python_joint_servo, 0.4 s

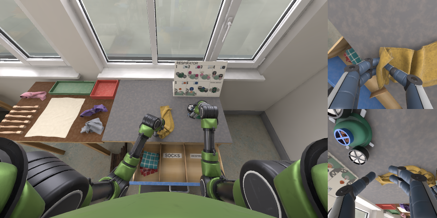R joints 1 -5 121 -1 -64 -153, 530 -195 892, 25 27 -93, -92 37 -14, 29, tips 0 -24 145, 12 22 147, -12 23 147. L joints -26 -6 111 9 -76 164, 412 47 794, -12 11 -99, 72 -67 -16, 1, tips 0 9 142, 12 -10 145, -12 -10 145. Torso joints 609. Base. Head 0 57. Camera 102 0 1601, 54 0 -84, 0 -100 0
right.servo_j([0.021, -0.093, 2.119, -0.019, -1.123, -2.672])
right.gripper.move(0.029)
right.move_thumb(0.000, -0.024, 0.145)
right.move_index(0.012, 0.022, 0.147)
right.move_middle(-0.012, 0.023, 0.147)
left.servo_j([-0.457, -0.098, 1.932, 0.152, -1.318, 2.854])
left.gripper.move(0.001)
left.move_thumb(0.000, 0.009, 0.142)
left.move_index(0.012, -0.010, 0.145)
left.move_middle(-0.012, -0.010, 0.145)
torso.move(0.609)
base.move(0.000, 0.000, 0.000)
head.move(0.002, 0.999)

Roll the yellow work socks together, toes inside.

right.gripper.move(0.030)
left.servo_j([-0.510, 0.102, 1.717, 0.047, -1.627, 2.918])
left.gripper.move(0.000)
left.move_thumb(0.000, 0.000, 0.138)
left.move_index(0.012, -0.002, 0.142)
left.move_middle(-0.012, -0.003, 0.142)
